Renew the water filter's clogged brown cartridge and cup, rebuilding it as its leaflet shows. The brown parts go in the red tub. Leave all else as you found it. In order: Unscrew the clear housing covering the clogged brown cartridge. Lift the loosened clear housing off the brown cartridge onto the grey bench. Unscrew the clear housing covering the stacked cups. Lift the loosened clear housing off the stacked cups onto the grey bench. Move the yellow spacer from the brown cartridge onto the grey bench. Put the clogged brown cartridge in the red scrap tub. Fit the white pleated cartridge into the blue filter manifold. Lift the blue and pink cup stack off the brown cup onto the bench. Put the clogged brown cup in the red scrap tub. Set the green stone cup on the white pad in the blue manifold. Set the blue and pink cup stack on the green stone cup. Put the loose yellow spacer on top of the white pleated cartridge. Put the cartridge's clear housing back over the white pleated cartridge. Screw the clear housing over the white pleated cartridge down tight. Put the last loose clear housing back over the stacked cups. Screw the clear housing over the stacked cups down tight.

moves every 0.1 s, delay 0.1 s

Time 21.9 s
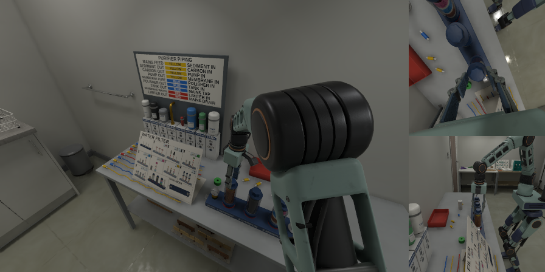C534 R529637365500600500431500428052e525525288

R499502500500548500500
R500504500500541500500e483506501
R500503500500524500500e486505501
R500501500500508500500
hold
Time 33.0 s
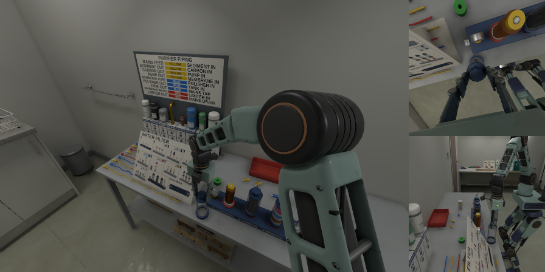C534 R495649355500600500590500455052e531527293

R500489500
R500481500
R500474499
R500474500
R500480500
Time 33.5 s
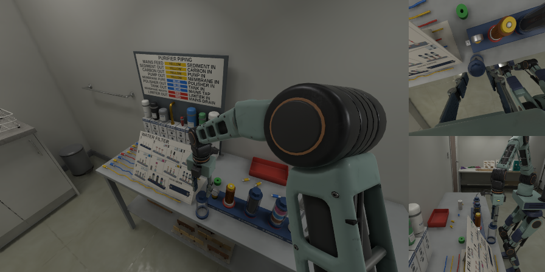C534 R495640355500600500590500456052e532525289

R500488500
hold
hold
hold
B499499500
B497499500
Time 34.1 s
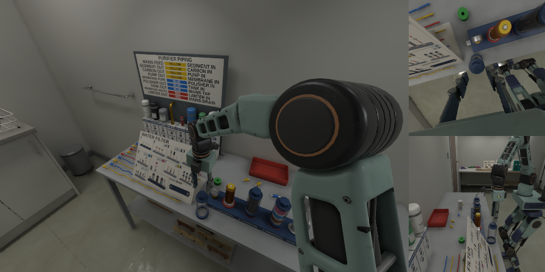C534 R495635355500600500590500455052e533523287

B497499500
hold
hold
R503490500500503500507
R509480498500510500500
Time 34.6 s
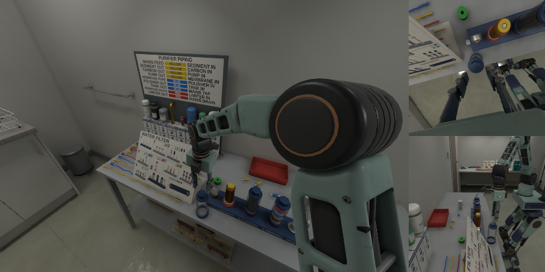C534 R495635355500600500590500455052e533523287

R523480496500525500500
R537488494500539500500
R544495493500547501500
R546498493500549501500
R546500493499549500500
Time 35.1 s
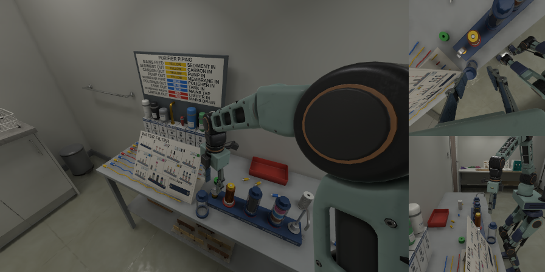C534 R510628352500600500554501416059e536518278

R546500493499549500500
R545500493500548500500
R546500492500549499500
R546500492500549499500
R545500493500548500500
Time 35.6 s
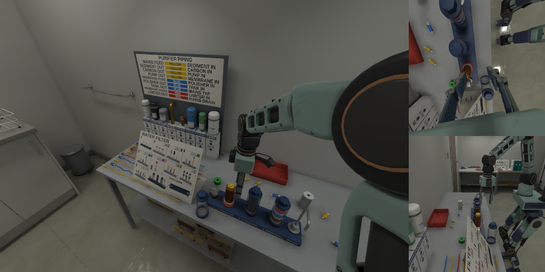C534 R535628348500600500464500407059e539514272

R546500493499549500500
R545500493499549500500
R546500493500549499500
R544500493500547499500
R534500494500537500500
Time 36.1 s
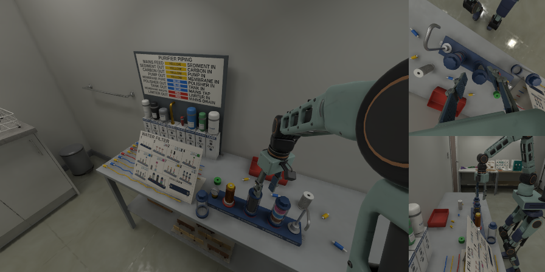C534 R560628344499600500404499474059e543514270

R524500496500526500500
R519500497500521499500
R519501497500520499500
R517503498500518500500e491504509
R513505498500514500500e484505513
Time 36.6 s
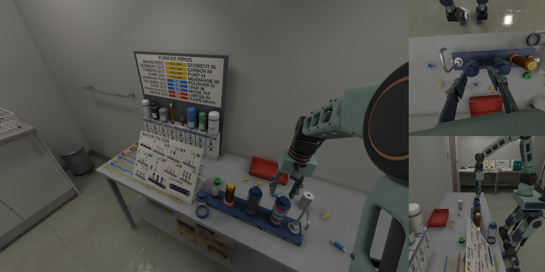C534 R574628342500600500404500527059e545514272

R507505499500508499500e487504510
R505504499500504499500
R503502500500502500500
hold
hold
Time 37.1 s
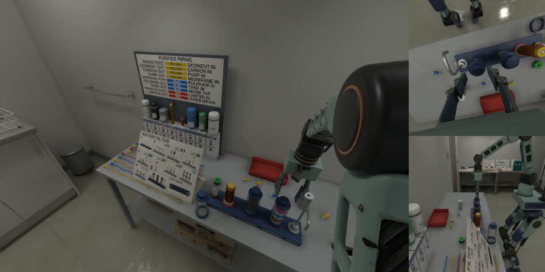C534 R579630342500600500409500542059e540516276

hold
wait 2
R499510500
R499519500
R500522500e495507513
R500518500e492507513
